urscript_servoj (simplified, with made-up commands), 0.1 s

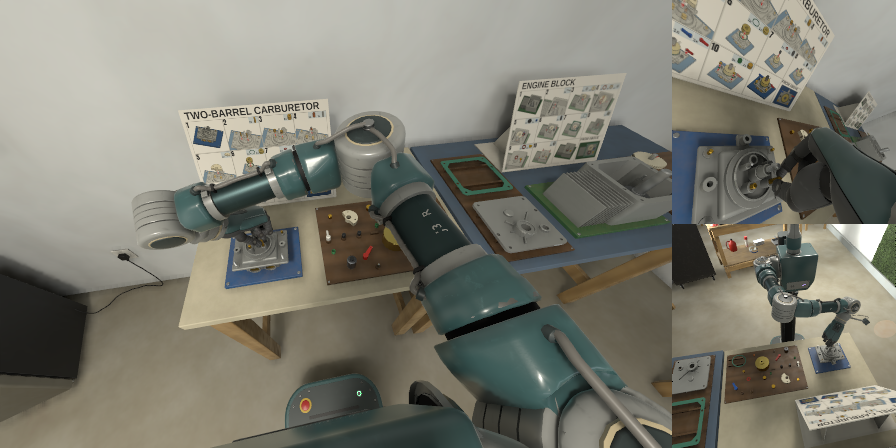R joints 93 -5 -100 93 70 -115 131, 456 113 106, -6 -17 -98, 77 -64 6, 0, tips 15 38 124, 16 55 125, 7 44 65, -10 43 57, -22 41 52. Torso joints 688. Base. Head -10 52. Camera 128 -13 555, 60 -11 -79, -17 -98 0
servoj([1.6198, -0.0960, -1.7512, 1.6150, 1.2230, -2.0035, 2.2937])
rq_move(255)
set_thumb([0.015, 0.038, 0.124])
set_index([0.016, 0.055, 0.125])
set_middle([0.007, 0.044, 0.065])
set_ring([-0.010, 0.043, 0.057])
set_little([-0.022, 0.041, 0.052])
set_torso([0.688])
set_base([0.000, 0.000, 0.0000])
set_head([-0.1752, 0.9079])

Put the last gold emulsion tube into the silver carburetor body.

servoj([1.6125, -0.0970, -1.7573, 1.6129, 1.2169, -1.9988, 2.2958])
set_thumb([0.015, 0.045, 0.122])
set_index([0.017, 0.049, 0.123])
